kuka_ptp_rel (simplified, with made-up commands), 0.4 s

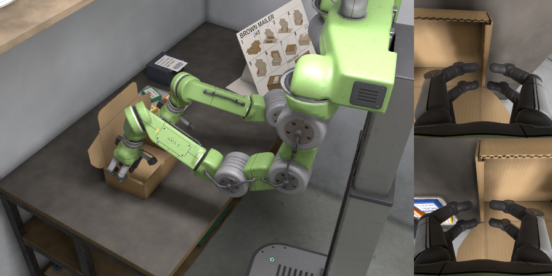R joints -22 -7 53 69 23 -112 -26, 578 -57 82, 43 -7 -90, 15 99 -1, 26, tips 18 -24 130, 18 18 130, -18 18 131, -18 -18 131. L joints -5 4 45 68 41 -122 -53, 611 160 85, 31 -1 -95, 15 99 4, 16, tips 18 17 129, 18 -15 129, -18 -14 129, -18 15 129. Torso joints 686. Base. Camera 11 1127 1202, 24 -71 -66, -95 -32 0

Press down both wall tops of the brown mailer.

R: PTP_REL {A1 1.30, A2 11.82, A3 2.98, A4 -18.77, A5 14.06, A6 -17.51, A7 9.98}
R: GRIP(14.5)
R: SET_thumb({thumb_x 0.0, thumb_y 5.7, thumb_z -0.5})
R: SET_index({index_x 0.0, index_y -3.3, index_z -0.5})
R: SET_middle({middle_x 0.0, middle_y -2.0, middle_z -1.7})
R: SET_ring({ring_x 0.0, ring_y 2.3, ring_z -1.0})
L: PTP_REL {A1 -2.53, A2 8.86, A3 1.12, A4 -14.61, A5 3.38, A6 -12.88, A7 9.30}
L: GRIP(20.3)
L: SET_thumb({thumb_x 0.0, thumb_y 0.9, thumb_z 1.0})
L: SET_index({index_x 0.0, index_y -2.7, index_z 1.4})
L: SET_middle({middle_x 0.0, middle_y -3.5, middle_z 1.4})
L: SET_ring({ring_x 0.0, ring_y 2.0, ring_z 1.8})
